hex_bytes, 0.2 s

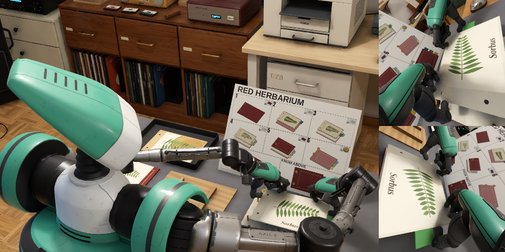R 325 1091 1133, 0 100 7, -51 -6 86, 30, tips 15 16 107, 16 78 108, 6 44 75, -10 40 66, -22 39 60. L 176 1094 1205, 6 100 5, -98 7 -18, 30, tips 15 -16 107, 16 -78 107, 6 -44 74, -10 -40 66, -22 -39 59. Base. Camera 1131, -4 56 83, 100 7 0

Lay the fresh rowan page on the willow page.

8918868267C57DE807D878008008008008008008008008008008008008008008007A18B880E8107C180AD8B800800800800800800800800800800800800800800800800800800
